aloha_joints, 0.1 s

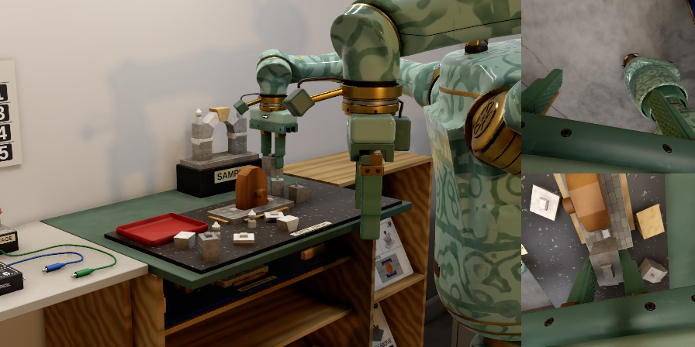R joints 116 67 -99 109 -121 111 -42, 480 -349 116, 1 0 -100, 74 -67 1, 29. L joints 39 131 -22 125 155 -94 41, 320 440 229, 0 0 -100, 0 -100 0, 110. Torso joints 231. Base. Camera 378 1256 468, 8 -97 -23, -100 -8 0
[0.681, 2.295, -0.378, 2.174, 2.697, -1.635, 0.720, 1.00, 2.016, 1.174, -1.729, 1.907, -2.106, 1.930, -0.738, 0.27, 0.231, 0.000, 0.000, 0.000]

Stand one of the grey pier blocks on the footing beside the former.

[0.682, 2.295, -0.378, 2.174, 2.697, -1.635, 0.720, 1.00, 1.945, 1.172, -1.734, 1.897, -2.110, 1.839, -0.739, 0.19, 0.231, 0.000, 0.000, 0.001]
